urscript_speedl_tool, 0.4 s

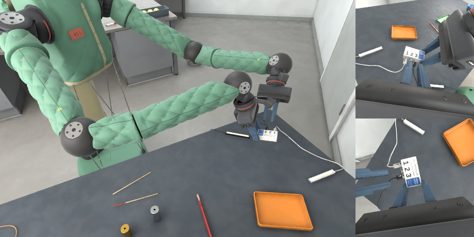R 244 588 577, 39 91 -16, -38 0 -93, 34. L 293 558 617, -28 64 -72, -92 3 39, 14. Camera 1471, -5 65 76, 100 7 0

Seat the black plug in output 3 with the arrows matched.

speedl(in_tool([0.029, 0.086, 0.015, -0.02, -0.07, 0.05]), a=5) # right
rq_move(188) # right
speedl(in_tool([0.062, -0.001, -0.172, 0.01, 0.00, 0.00]), a=5) # left
rq_move(151) # left
